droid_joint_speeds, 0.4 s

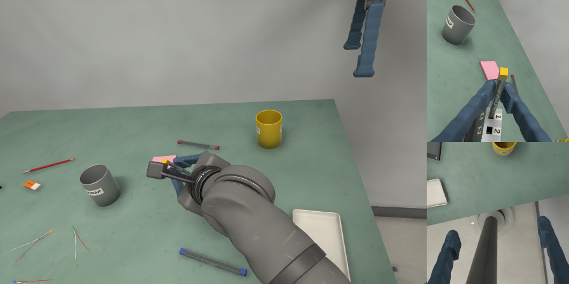R joints 106 36 -79 117 -114 127 -145, 399 -115 288, 0 0 -100, 8 -100 0, 124. L joints 53 40 -51 91 -132 44 24, 742 138 149, 72 -54 -43, -31 -81 50, 8. Camera 491 464 533, 33 -70 -63, -94 -31 -15

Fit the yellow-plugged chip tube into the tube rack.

[0.00, 0.00, 0.00, 0.00, 0.00, 0.00, 0.00, 0.00, -0.02, -0.02, -0.01, -0.02, 0.03, -0.03, -0.04, 1.00]
